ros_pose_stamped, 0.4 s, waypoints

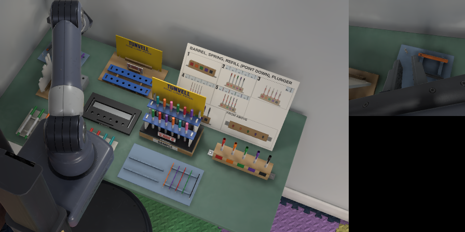R 489 366 51, -29 57 -77, 89 46 1, 20. Base. Camera -488 -543 1689, 48 17 -86, 41 -91 4
pose: {position: {x: 0.4890, y: 0.3664, z: 0.0513}, orientation: {x: -0.488, y: -0.803, z: -0.180, w: 0.289}}
gripper: {position: 0.0198}
base: {forward: 0.0000, left: 0.0000, turn_left: 0.000}

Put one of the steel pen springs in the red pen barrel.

pose: {position: {x: 0.4738, y: 0.3989, z: 0.0339}, orientation: {x: -0.488, y: -0.803, z: -0.180, w: 0.289}}
base: {forward: 0.0000, left: -0.0001, turn_left: 0.000}
